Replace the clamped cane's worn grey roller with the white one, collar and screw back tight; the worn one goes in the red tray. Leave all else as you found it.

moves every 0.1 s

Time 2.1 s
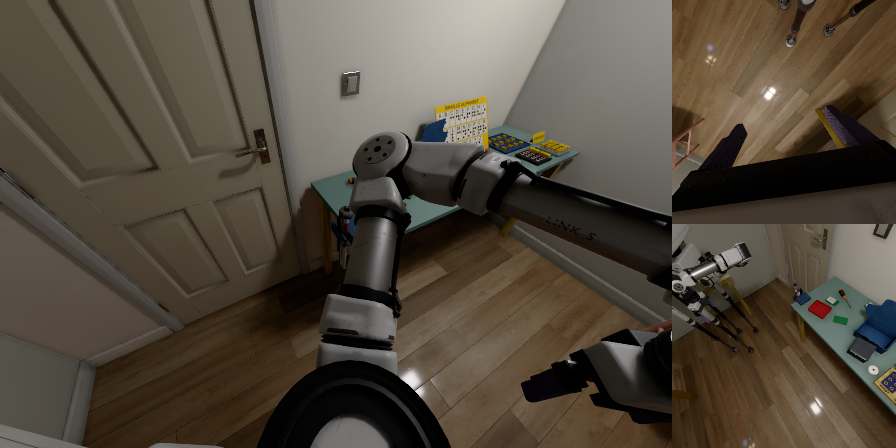C544 R578590264500600500401500516110e520546332

hold
B501499500
B502497502
B504494504
B507491506
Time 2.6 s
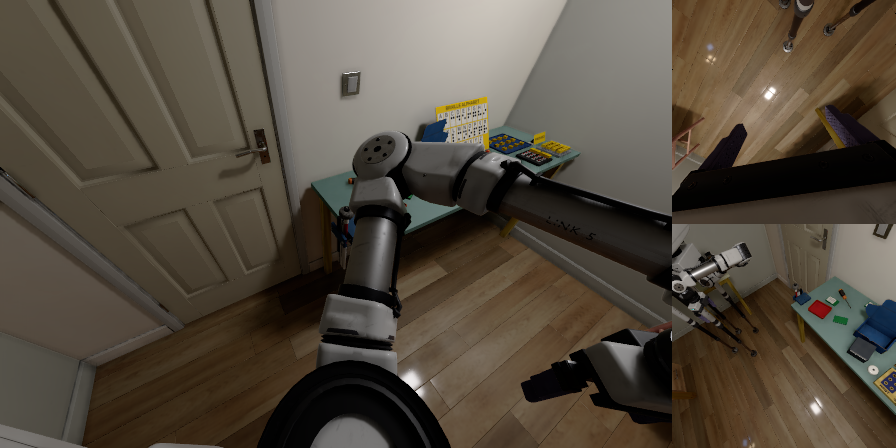C544 R578590264500600500401500516110e520546332

B509487507
B511484509
B514481512
B516478514
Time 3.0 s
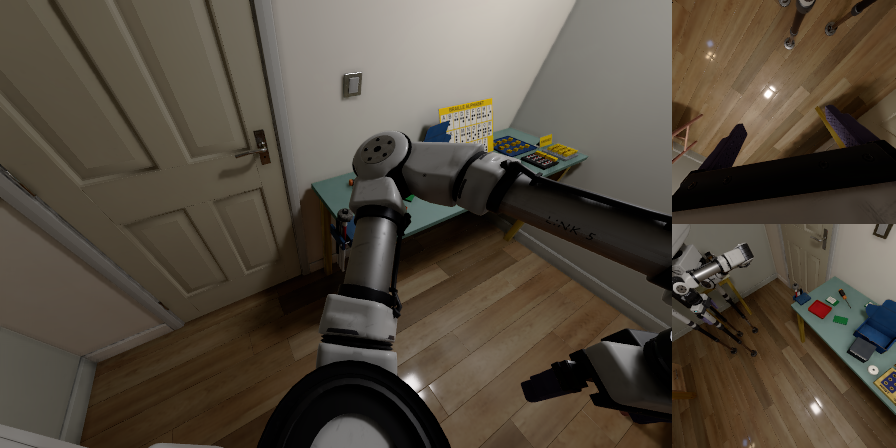C544 R578590264500600500401500516110e520546332

B518475515
B520473516
B522470518
B523468520
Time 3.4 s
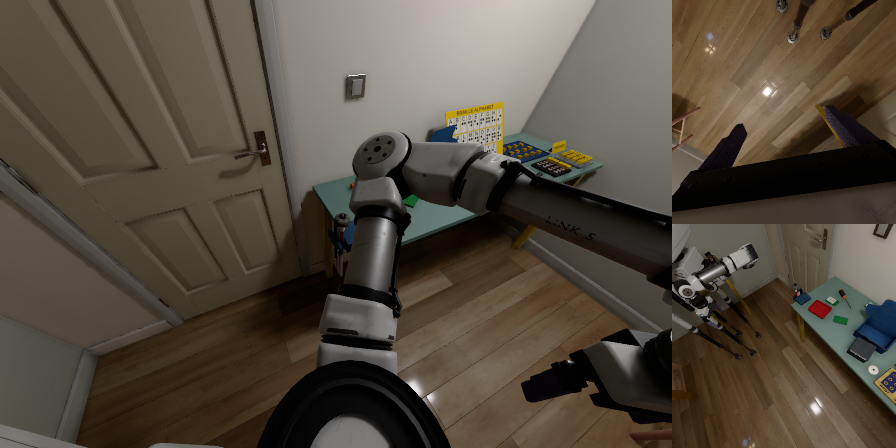C544 R578590264500600500401500516110e520546332

B525465521
B527464522
B529461523
B530460525
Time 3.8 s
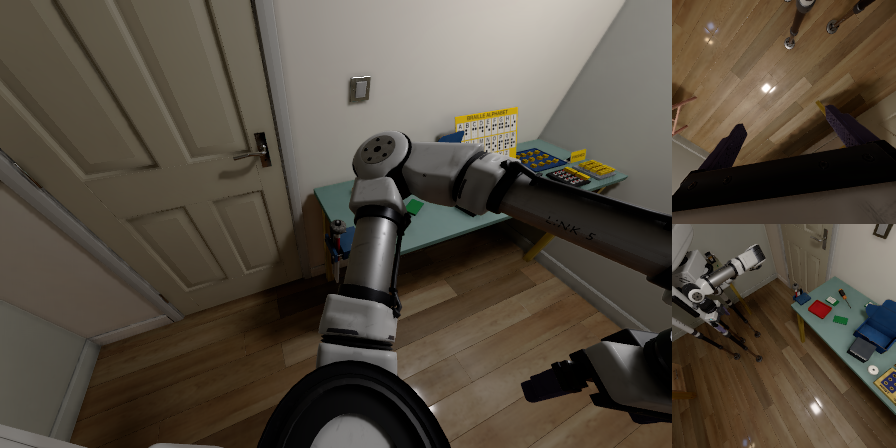C544 R578590264500600500401500516110e520546332

B531458526
B532457526
B533455527
B534454528
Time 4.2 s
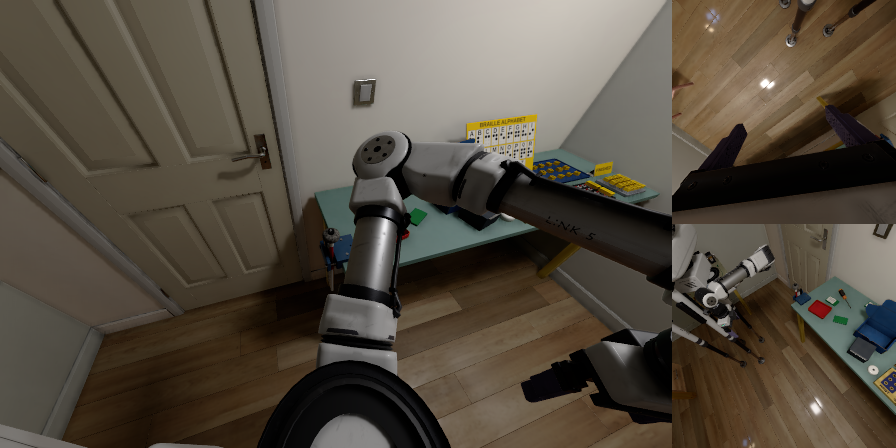C544 R578590264500600500401500516110e520546332

B534454529
B535454528
B535453529
B535452529
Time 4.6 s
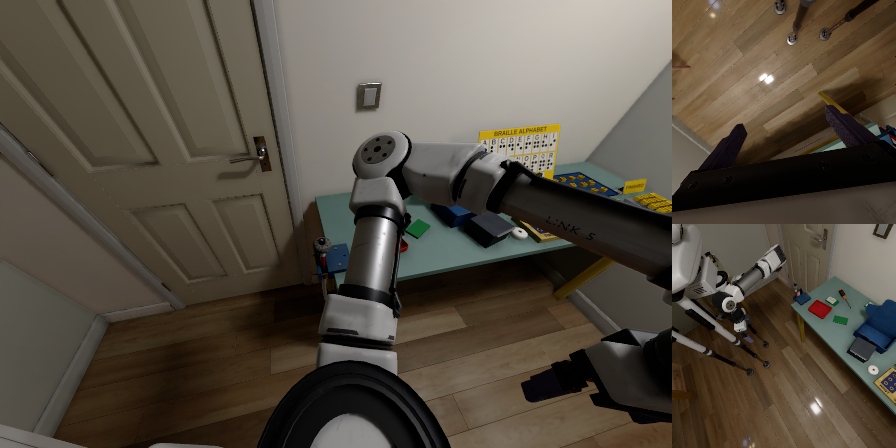C544 R578590264500600500401500516110e520546332

B535452529
B535453528
B535454528
B534455528
